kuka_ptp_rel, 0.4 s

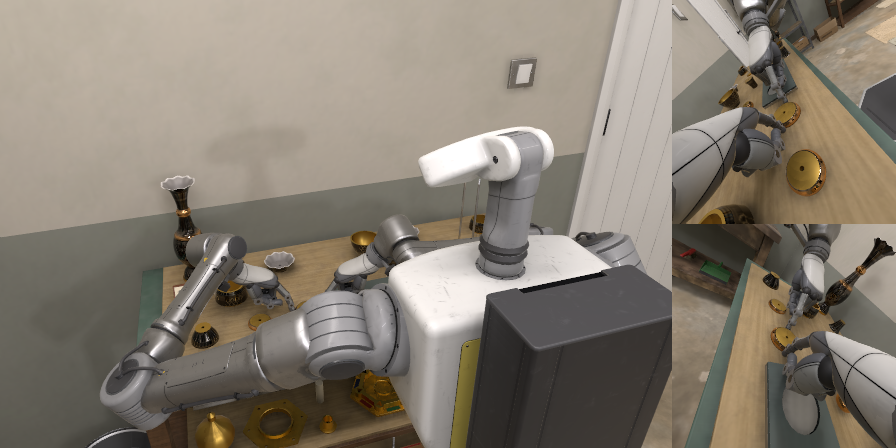R joints 58 30 -68 123 45 -70 37, 500 91 803, 0 0 -100, 45 89 0, 0, tips 27 84 102, 31 115 132, 6 44 69, -11 41 63. L joints 25 59 -16 116 92 -80 -37, 538 301 803, 0 -1 -100, -18 98 -1, 0, tips 27 -85 102, 30 -115 132, 6 -43 71, -11 -41 63. Torso joints 607. Base. Camera -467 384 1593, 85 -23 -48, -27 -96 -3

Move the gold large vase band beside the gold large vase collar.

R: PTP_REL {A1 0.87, A2 0.06, A3 0.68, A4 0.42, A5 1.04, A6 -0.70, A7 0.29}
R: SET_index({index_x -0.4, index_y 2.1, index_z -0.5})
L: PTP_REL {A1 0.49, A2 0.58, A3 0.54, A4 0.51, A5 0.85, A6 -0.44, A7 0.73}
L: SET_index({index_x 1.6, index_y -3.1, index_z -1.9})
